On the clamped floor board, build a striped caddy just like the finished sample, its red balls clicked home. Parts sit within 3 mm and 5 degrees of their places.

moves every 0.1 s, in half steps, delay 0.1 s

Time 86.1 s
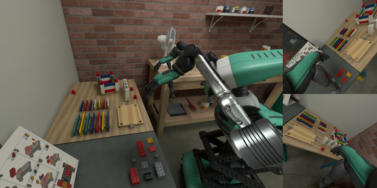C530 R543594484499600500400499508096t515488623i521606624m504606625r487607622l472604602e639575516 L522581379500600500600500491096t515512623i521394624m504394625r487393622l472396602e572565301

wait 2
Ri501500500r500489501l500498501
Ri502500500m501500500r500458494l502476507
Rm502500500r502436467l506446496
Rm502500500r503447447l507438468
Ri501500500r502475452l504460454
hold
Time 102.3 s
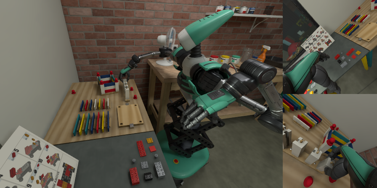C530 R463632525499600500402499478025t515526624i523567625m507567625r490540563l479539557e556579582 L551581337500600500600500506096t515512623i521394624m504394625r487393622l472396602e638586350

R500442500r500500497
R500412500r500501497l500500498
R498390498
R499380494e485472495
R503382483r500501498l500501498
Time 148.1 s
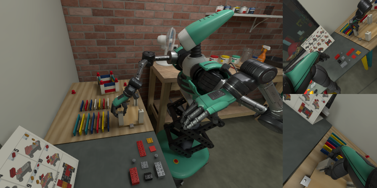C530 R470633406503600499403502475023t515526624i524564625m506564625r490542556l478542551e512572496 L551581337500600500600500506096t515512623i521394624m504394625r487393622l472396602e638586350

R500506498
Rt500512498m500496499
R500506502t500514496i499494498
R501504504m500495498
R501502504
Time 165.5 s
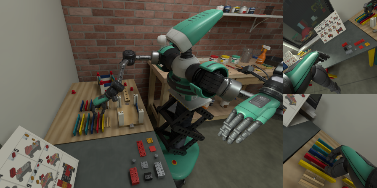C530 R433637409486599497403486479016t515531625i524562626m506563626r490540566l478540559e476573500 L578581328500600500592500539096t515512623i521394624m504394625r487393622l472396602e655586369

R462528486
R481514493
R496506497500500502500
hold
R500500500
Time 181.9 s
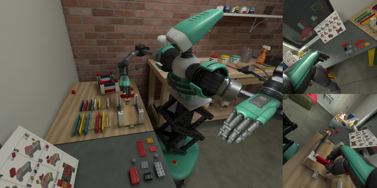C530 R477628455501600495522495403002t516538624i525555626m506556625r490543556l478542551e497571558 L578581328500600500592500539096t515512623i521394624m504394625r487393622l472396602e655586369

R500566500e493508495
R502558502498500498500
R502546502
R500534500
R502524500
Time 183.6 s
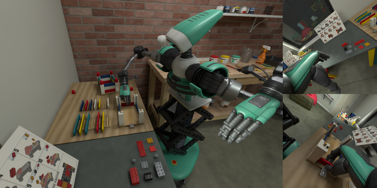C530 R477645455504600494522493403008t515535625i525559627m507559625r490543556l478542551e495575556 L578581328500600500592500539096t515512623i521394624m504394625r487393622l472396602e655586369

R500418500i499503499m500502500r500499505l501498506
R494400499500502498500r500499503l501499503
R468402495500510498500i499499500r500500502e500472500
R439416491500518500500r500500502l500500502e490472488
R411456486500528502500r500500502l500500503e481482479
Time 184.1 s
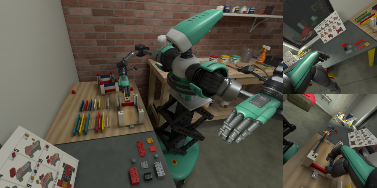C530 R474624454504600494519493402016t515531625i524563625m507563625r490541562l478540556e497570558 L578581328500600500592500539096t515512623i521394624m504394625r487393622l472396602e655586369

R393498486500538502500r500500502l500500502e474492470
R384520488500540502500r500500502l500500502e474498470
R388528491498542502500e475500468
R402532495497548504500
R413532497499556506500r500499501l501499501
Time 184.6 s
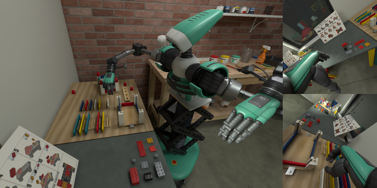C530 R444622451500600492481492402016t515531625i523562625m507562625r490541565l478540559e490568549 L578581328500600500592500539096t515512623i521394624m504394625r487393622l472396602e655586369

R421534498499558506500
R423534500497560506500
R425536503497560506500e482492471
R425536501497560506500
R425536501499560506500
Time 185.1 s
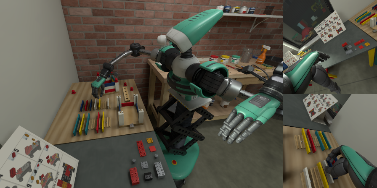C530 R422631450493599492433490427016t515531625i523562625m507562625r490540566l479539560e485567541 L578581328500600500592500539096t515512623i521394624m504394625r487393622l472396602e655587369

R427538501499560506500
R429534501497556506500
R437532501497552504500
R451526501499540504500e483514451
R467518501501528504500e488504460
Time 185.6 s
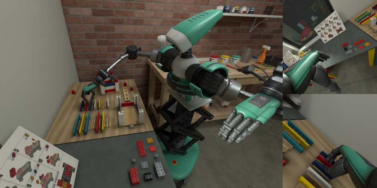C530 R404638451488599495407487466016t515531625i523562625m507562625r490540566l479539560e480571529 L578581328500600500592500539096t515512623i521394624m504394625r487393622l472396602e655586369

R484510500e495504479
R496504499500504502500
hold
hold
hold
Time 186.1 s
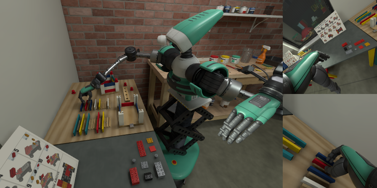C530 R399641451485599496403485479016t515531625i523562625m507562625r490540566l479539560e478572524 L578581328500600500592500539096t515512623i521394624m504394625r487393622l472396602e655586369

hold
hold
R500512502
R500524502502502500500
R502528502
R502524500t500504500i500497500m500497500
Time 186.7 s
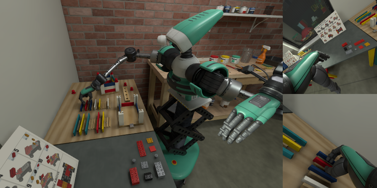C530 R399644451485599497403485479016t515531625i523562625m507562625r490540566l479539560e478573524 L578581328500600500592500539096t515512623i521394624m504394625r487393622l472396602e655586369

R500516500t500506500i500495500m500495500
R500508500i500495500
Rt499506500i500495500m500495500
Rt499505500i500495500m500495500
Rt500501500i500499500m500499500
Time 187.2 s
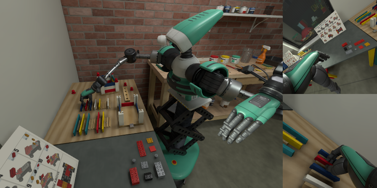C530 R399647451485599497403485479005t515536625i524557626m507557626r490540566l479539560e478575523 L578581328500600500592500539096t515512623i521394624m504394625r487393622l472396602e655586369

Rt501508497i499497498m499497498l500500499
Rt502515494i499494497m499495497r500500497l500500497
R500500500t502519492i498492496m499493496l501500497
Rt502517493r500500497
Ri498491497m500492496r500500497l501501497
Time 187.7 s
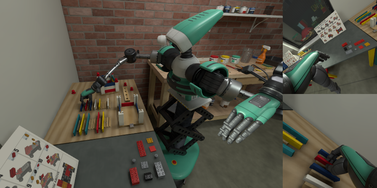C530 R399647451485599497403485479003t515539624i523557625m506557625r490540563l479539557e478575523 L578581328500600500592500539096t515512623i521394624m504394625r487393622l472396602e655586369

R500494500
R502474498r500500497
R509448495500498502500r500501497l500500498
R528430486500488500500e508464526
R550424477500474498500r500501497l500500498e510458530
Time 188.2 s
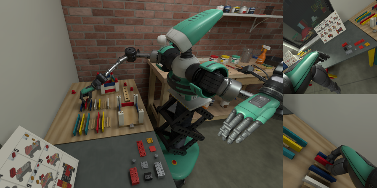C530 R402638449485599496404484476003t515538624i523556625m507556625r490541559l479540554e479571526 L578581328500600500592500539096t515512623i521394624m504394625r487393622l472396602e655586369

R576440463502458498500
R596460454505446497500
R605470449505444497500r500501499l500501499
R607472448503444496500e511482522
R609474448503442496500e508480513
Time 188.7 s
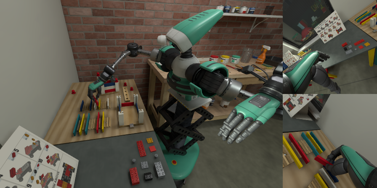C530 R425627439488599494422487439003t515538624i523556625m507556625r490541557l479540552e482565533 L578581328500600500592500539096t515512623i521394624m504394625r487393622l472396602e655586369

R609476448503442496500r499501499l500501499e504484503
R607474446503442496500e501484496
R607474446503442496500
R607474446503444496500
R607472446503444496500
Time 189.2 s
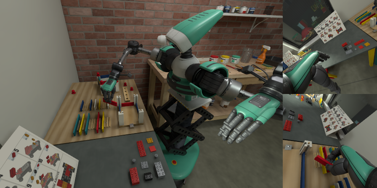C530 R457619423494600492469491405003t515538624i523556625m507556625r490542556l478541551e482560532 L578581328500600500592500539096t515512623i521394624m504394625r487393622l472396602e655586369

R609474446505442497500
R607476448505442497500
R596486452503448496500e485502449
R581500458501454496500e487504450
R553520474501472496500e491512466
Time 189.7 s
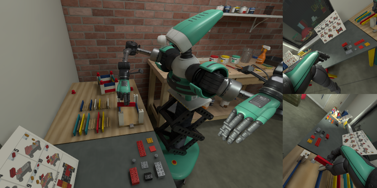C530 R484615411499600495518495402003t515538624i523556625m507556625r490542556l478541551e478560520 L578581328500600500592500539096t515512623i521394624m504394625r487393622l472396602e655586369

R524534489500490498500
R509526497
hold
hold
hold
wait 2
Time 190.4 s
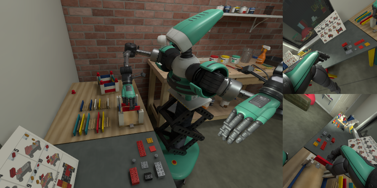C530 R487620409500600495522495403003t515538624i523556625m507556625r490542556l478541551e478562518 L578581328500600500592500539096t515512623i521394624m504394625r487393622l472396602e655586369

hold
R500502500
R498504502498502500500
R498506502
R500506502498502500500
R502506500
R500508500
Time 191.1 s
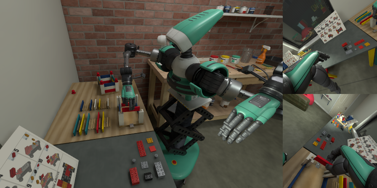C530 R487622409500600493521493402003t515538624i523556625m507556625r490542556l478541551e478563519 L578581328500600500592500539096t515512623i521394624m504394625r487393622l472396602e655586369

R500508500
R500508500
R502508500
R502508500
R500506500
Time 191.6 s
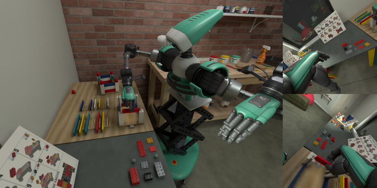C530 R487624409500600493521493402003t515538624i523556625m507556625r490542556l478541551e478564519 L578581328500600500592500539096t515512623i521394624m504394625r487393622l472396602e655586369

hold
hold
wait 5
R502524500
R502550500
R502564500e496522489
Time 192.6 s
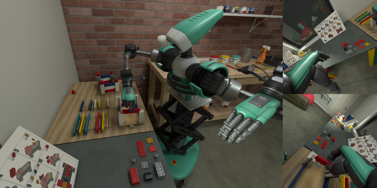C530 R487626409500600493521493402003t515538624i523556625m507556625r490542556l478541551e477565518 L578581328500600500592500539096t515512623i521394624m504394625r487393622l472396602e655586369

R500564502e497520491
R500558502
R500546500
R502536500
R500522500
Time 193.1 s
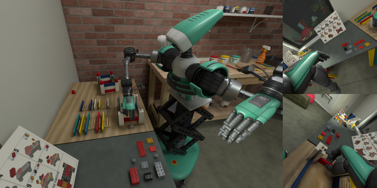C530 R487643409500600493521493402003t515538624i523556625m507556625r490542556l478541551e477573516 L578581328500600500592500539096t515512623i521394624m504394625r487393622l472396602e655586369

R500512502
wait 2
Rt502515494i499491496m499492496r500501500
R500502500500500500500t501512496i499493497m499494497
Rt500504499i500498499m500498499r500500499
R502500500t500499500i499501500m500501500r500499500
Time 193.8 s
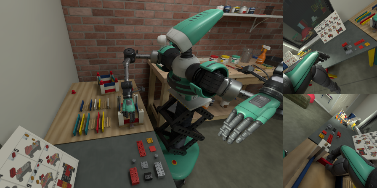C530 R487645409500600493521493402003t515538624i524556625m506556625r490543556l478541551e477573516 L578581328500600500592500539096t515512623i521394624m504394625r487393622l472396602e655586369

Ri499502500m500502500
Rt500499500i499502500m500502500
Rt500498500i500503500m500503500
R500494500t500496500i500504500m500504500
R498474500m500503500
R498448500
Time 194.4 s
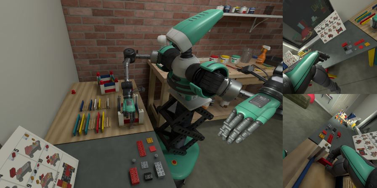C530 R487644409500600493521493402012t515534624i523561625m507561625r490542556l478541551e477572516 L578581328500600500592500539096t515512623i521394624m504394625r487393622l472396602e655586369

R498420500e502460510
R494402497500502500500r500500501l500500501e504454511
R474400486500508500500r500499504l500499503e504460501
R452414472500516500500t500499500i501500500r500499503e502466486
R426456456498528500500r500499506l501498505e499476467
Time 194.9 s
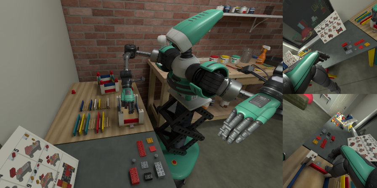C530 R485624408499600493518493402014t515532624i523562625m507562625r490542557l478541552e477564518 L578581328500600500592500539096t515512623i521394624m504394625r487393622l472396602e655586369

R407494447498538500500r500499505l501500504
R398520452498542502500r500500504
R399534462497544504500r500500502l500500502
R416538481497550504500r500500502l500500502e501492466
R437536501497554504500r500500502e503482478
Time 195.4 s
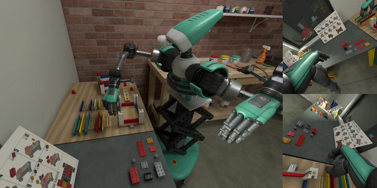C530 R458623395496600492480491402015t515531624i524562625m507562625r490541564l478540558e477561504 L578581328500600500592500539096t515512623i521394624m504394625r487393622l472396602e655586369

R456532511495558503500l500500501e503484490
R469530518495560503500r500500501e502494490
R475530520497560504500e500506490
R478532525497558504500l501499501e498514488
R479534531498560502500e498518488
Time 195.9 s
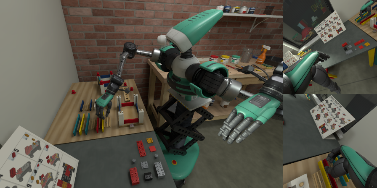C530 R448630398491599492436488424015t515531624i524562625m507562625r490540566l478540559e477560502 L578581328500600500592500539096t515512623i521394624m504394625r487393622l472396602e655586369

R482534536498560502500e498518486
R485534534498556502500e499520482
R487532532500550502500e499520480
R488524526500538502500e500514484
R493518519500526502500
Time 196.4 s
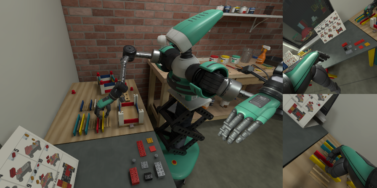C530 R442638407486599495407486467015t515531624i524562625m507562625r490540566l479539560e477565498 L578581328500600500592500539096t515512623i521394624m504394625r487393622l472396602e655586369

R497508510500514502500
hold
hold
hold
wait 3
R502514500
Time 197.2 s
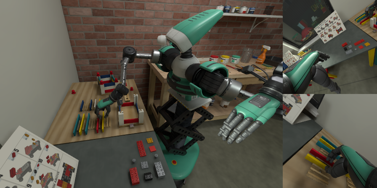C530 R441641410485599497404485479015t515531624i524562625m507562625r490540566l479539560e477566497 L578581328500600500592500539096t515512623i521394624m504394625r487393622l472396602e655586369

R502526500502500498500
R502528502
R502522500t500502500i500498500m500498500
R502516500t500505500i500496500m500496500
R500508500i500496500
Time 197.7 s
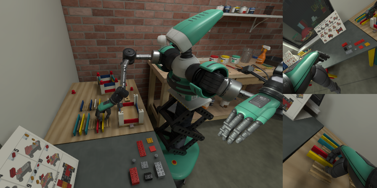C530 R442647410486599498403486479014t515532624i524561625m507561625r490540566l479539560e477570495 L578581328500600500592500539096t515512623i521394624m504394625r487393622l472396602e655586369

Rt500504500i500495500m500496500
Rt500504500i500495500m500496500
R500500502t500504500i500495500m500496500
Rt500501500i499499500m499500500
Rt501508497i499497498m499498498r500500499l500500499
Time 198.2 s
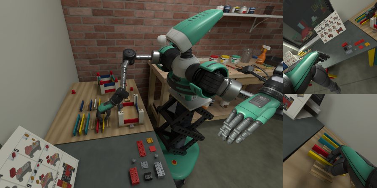C530 R441647410486599498403485479005t515536625i525556626m507556626r490540566l479539560e477570495 L578581328500600500592500539096t515512623i521394624m504394625r487393622l472396602e655586369

R500500500t501514494i498494497m499495497r500500497l500500497
Rt502518493i498492496m500493496l501500497
Rt502516494i498492497m500493497r500500497
R500496500r500500497l501501497
R500474500
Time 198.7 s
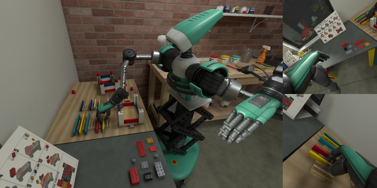C530 R441648410486599498403485479003t515538624i523556625m506556624r490540563l479539557e477570495 L578581328500600500592500539096t515512623i521394624m504394625r487393622l472396602e655586369

R502446500r500500497e501468508
R508416501r500500497l500500498e503448519
R519400505e505446523
R545402513501500496500r500501497l500500498e506450527
R572414521501500494500e508454529
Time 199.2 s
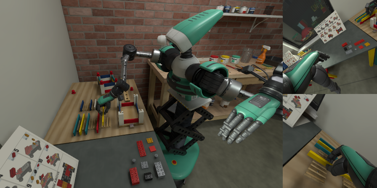C530 R445629411486599497403485479003t515538624i523556625m506556625r490540559l479540553e478558501 L578581328500600500592500539096t515512623i521394624m504394625r487393622l472396602e655586369

R591430526501500492500e509456532
R602448532503500492500t501515495m499493497r500501499l500501499e509462524
R605456538503500492500e511468524
R606464545503500492500e508476529
R603472556503500492500r499501499l500501499e509476534
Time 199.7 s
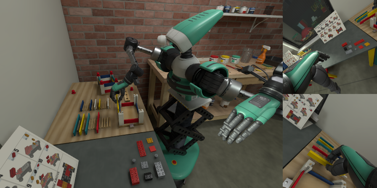C530 R471613420491600498403491478003t515538624i523556625m506556625r490542557l479541552e480549509 L578581328500600500592500539096t515512623i521394624m504394625r487393622l472396602e655586369

R598488563503500492500e507486533
R587516556e504494517
R574546544
R554550529
R534540515
